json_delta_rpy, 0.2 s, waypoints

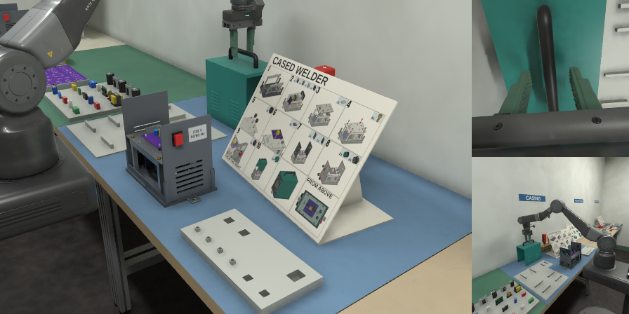R 738 173 1019, 0 0 -100, -100 0 0, 44. Base. Camera -54 -946 1339, 51 74 -44, 82 -57 0

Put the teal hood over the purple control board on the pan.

{"arm": {"position": {"x": 0.8, "y": -0.3, "z": -2.9}, "grip": 0.04}, "base": {"forward": 0.0, "left": 0.1, "turn_left": 0.0}}
